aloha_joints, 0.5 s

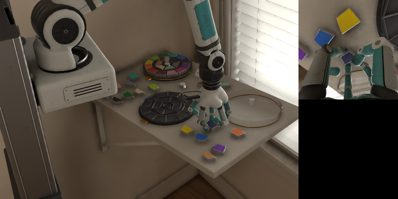R joints -4 58 108 0 13 -21, 513 36 18, 0 0 -100, 90 43 0, 41, tips 0 -28 146, 26 -9 108, 17 23 147, -17 23 146, -25 -9 108. Torso joints 874. Base. Camera -103 -1139 956, 27 80 -53, 93 -37 -8
[-0.078, 1.015, 1.891, 0.000, 0.233, -0.364, 0.26, 0.000, -0.028, 0.146, 0.026, -0.009, 0.108, 0.017, 0.023, 0.147, -0.017, 0.023, 0.146, -0.025, -0.009, 0.108, 0.874, 0.000, 0.000, 0.000]

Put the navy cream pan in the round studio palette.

[-0.078, 1.015, 1.891, 0.001, 0.232, -0.364, 0.11, 0.000, -0.021, 0.146, 0.026, -0.009, 0.109, 0.013, 0.017, 0.146, -0.012, 0.017, 0.147, -0.026, -0.008, 0.109, 0.874, 0.000, 0.000, 0.000]
